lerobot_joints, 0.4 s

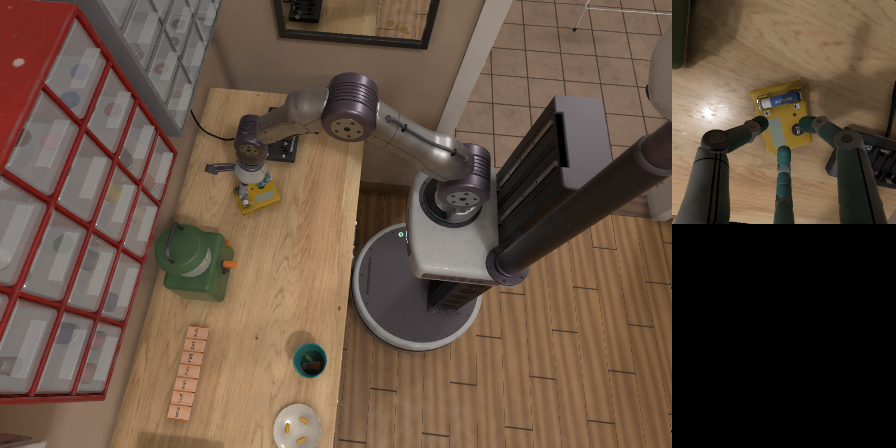R joints 2 47 84 36 100, 543 -16 84, 23 -1 -97, -21 -98 -4, 35, tips 0 -25 123, 21 12 123, -21 12 123. Torso joints 641. Camera 272 428 996, 5 -37 -93, -99 -11 0
{"j1.pos": 2.0, "j2.pos": 47.1, "j3.pos": 83.8, "j4.pos": 35.9, "j5.pos": 100.4, "grip.pos": 30, "thumb_x.pos": 0.0, "thumb_y.pos": -24.7, "thumb_z.pos": 123.3, "index_x.pos": 20.8, "index_y.pos": 12.0, "index_z.pos": 123.0, "middle_x.pos": -21.0, "middle_y.pos": 12.1, "middle_z.pos": 122.9, "t1.pos": 640.8}

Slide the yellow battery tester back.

{"j1.pos": 3.2, "j2.pos": 39.8, "j3.pos": 102.9, "j4.pos": 16.3, "j5.pos": 69.8, "grip.pos": 30, "thumb_x.pos": 0.0, "thumb_y.pos": -24.3, "thumb_z.pos": 122.9, "index_x.pos": 21.1, "index_y.pos": 12.0, "index_z.pos": 123.0, "middle_x.pos": -20.9, "middle_y.pos": 11.9, "middle_z.pos": 123.1, "t1.pos": 640.8}
